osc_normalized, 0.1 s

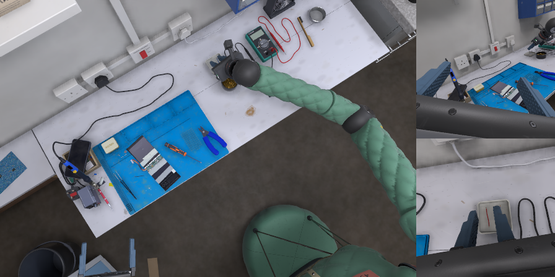R 967 -93 817, 68 8 -73, 12 -99 0, 26. L 603 492 1032, 86 -50 -7, -48 -76 -43, 110. Camera 603 171 1804, 13 -8 -99, -54 -84 -1

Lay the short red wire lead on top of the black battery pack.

[0.026, 0.005, -0.067, -0.001, 0.001, 0.007, 0.74, -0.002, 0.001, 0.001, 0.000, 0.000, 0.000, -1.00]
